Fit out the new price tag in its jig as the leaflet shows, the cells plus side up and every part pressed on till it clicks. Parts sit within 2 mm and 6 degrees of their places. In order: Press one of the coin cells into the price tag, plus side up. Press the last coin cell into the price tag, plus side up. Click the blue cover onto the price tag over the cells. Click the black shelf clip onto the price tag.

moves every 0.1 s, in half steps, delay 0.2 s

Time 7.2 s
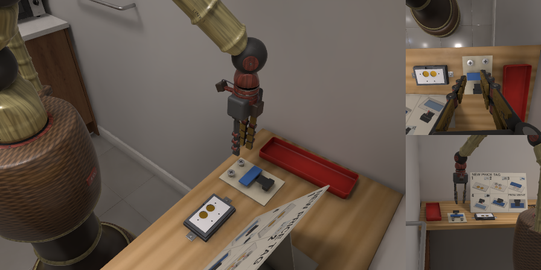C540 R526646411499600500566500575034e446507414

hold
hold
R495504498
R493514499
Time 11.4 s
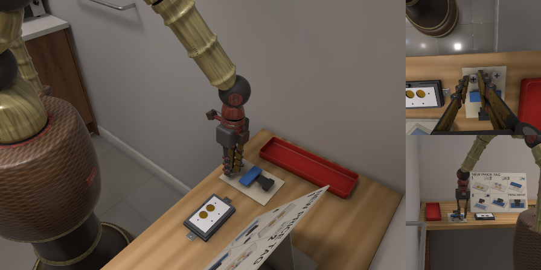C540 R519668412500600500567500574022e451515414

R446462408
R440488396501500502500
R441498393
R440506396
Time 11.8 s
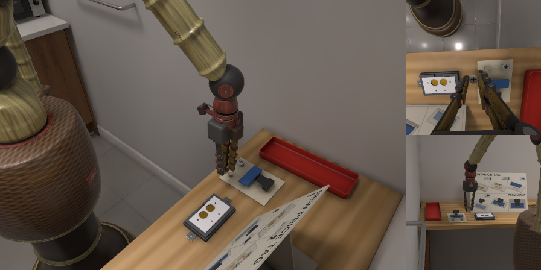C540 R511657397500600501567499574022e442507405

R442518404
R455536426
R473548453
R488540479
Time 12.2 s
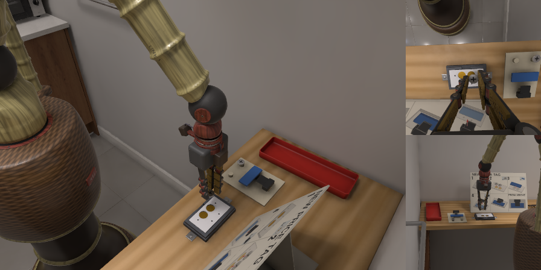C540 R499661376500600501567499574022e439507394

R496522495
R498506501
hold
hold
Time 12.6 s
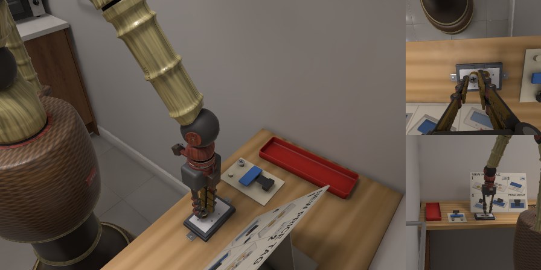C540 R498667373500600501567500574022e441511392

R498496501
hold
hold
hold
R499496503
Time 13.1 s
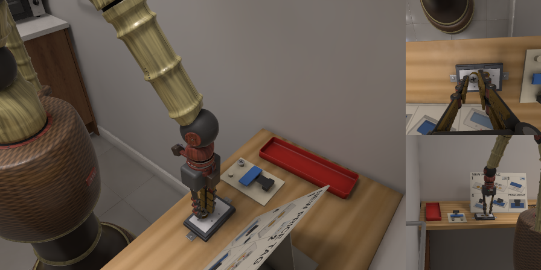C540 R497667373500600500567500574022e441511392

hold
hold
hold
R497504499
R498508501
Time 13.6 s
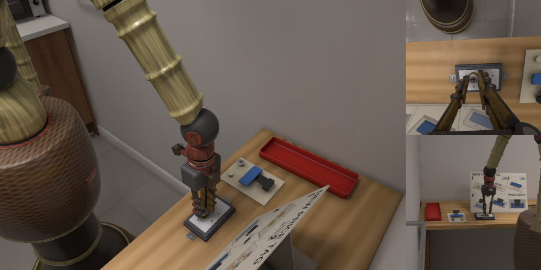C540 R497667373500600500567500574022e441510392

R496510502
R498508501
R497506499
R497504499
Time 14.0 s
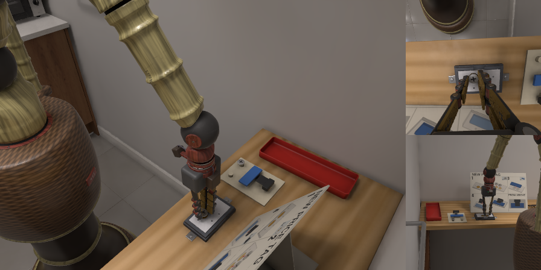C540 R497669373500600500567500574022e442512392

R498502501
hold
R498498501
hold
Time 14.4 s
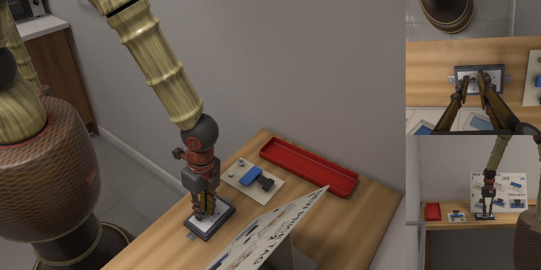C540 R497670373500600500567500574022e443513392

hold
R497498499500500500510
R498498501500500500507
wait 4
R497498499
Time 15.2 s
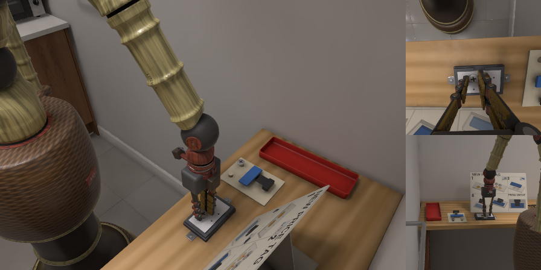C540 R497670373500600500567500574026e443513392

hold
R497496499
R497490499
R497488499500500500483
hold
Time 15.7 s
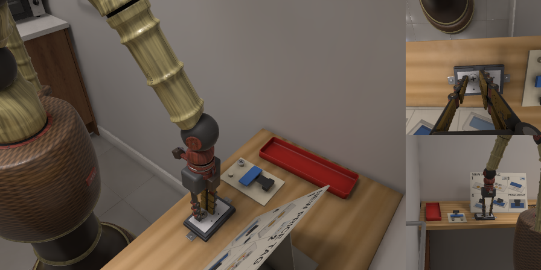C540 R497670373500600501567500574029e442512392

R498496501
hold
hold
hold
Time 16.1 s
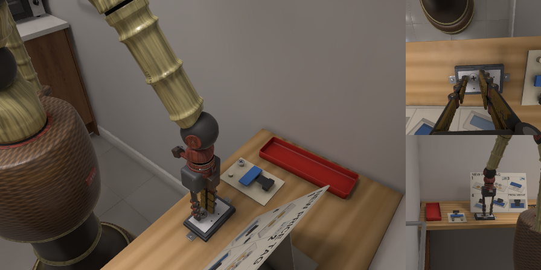C540 R497669373500600501567500574028e442512392

hold
hold
R498500501
R498504501
